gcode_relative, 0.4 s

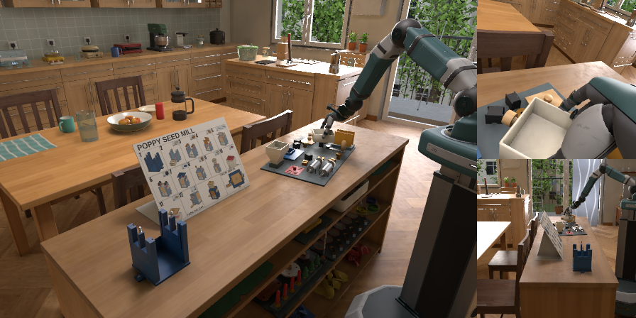R 76 -646 914, 35 -20 -91, -50 -87 0, 52, tips 15 1 125, 15 93 126, 7 44 63. Base. Camera 1098 579 1474, -38 -83 -42, -91 42 1

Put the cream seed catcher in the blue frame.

G91 G1 X45.5 Y29.5 Z0.8 A0.1 B0.0 C4.2 S37.0
